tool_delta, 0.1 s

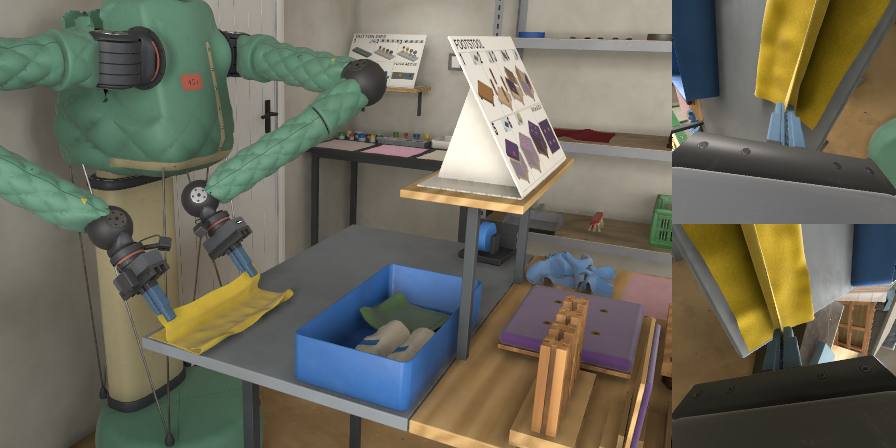R -319 537 1159, 58 76 -31, 66 -65 -36, 2. L -189 536 1397, 58 76 -31, -67 65 35, 2. Base. Camera 1385, 1 28 96, 100 -2 0

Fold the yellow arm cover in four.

R501487507492500500499 L499513507507500500498 B500500500
